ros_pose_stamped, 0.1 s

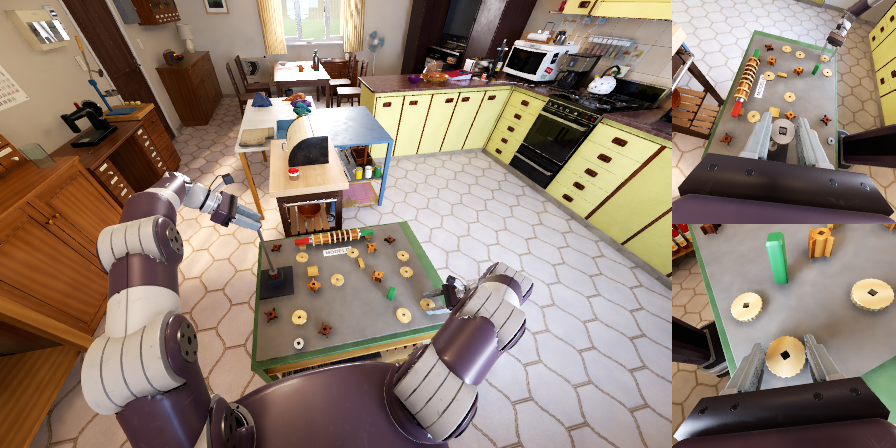R 350 -453 34, 24 68 -70, 94 -34 -1, 57. L 570 135 384, 2 -72 -70, -100 -3 1, 35. Base. Camera 23 -18 878, 69 -14 -71, -19 -98 0
right_pose: {position: {x: 0.3496, y: -0.4529, z: 0.0335}, orientation: {x: -0.754, y: -0.529, z: -0.317, w: 0.226}}
right_gripper: {position: 0.0566}
left_pose: {position: {x: 0.5700, y: 0.1347, z: 0.3836}, orientation: {x: 0.663, y: -0.639, z: 0.278, w: 0.273}}
left_gripper: {position: 0.0346}
base: {forward: 0.0000, left: 0.0000, turn_left: 0.000}

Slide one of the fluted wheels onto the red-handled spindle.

right_pose: {position: {x: 0.3496, y: -0.4531, z: 0.0338}, orientation: {x: -0.754, y: -0.529, z: -0.317, w: 0.226}}
right_gripper: {position: 0.0506}
left_pose: {position: {x: 0.5703, y: 0.1347, z: 0.3778}, orientation: {x: 0.663, y: -0.639, z: 0.279, w: 0.273}}
left_gripper: {position: 0.0286}
base: {forward: 0.0001, left: 0.0000, turn_left: 0.000}
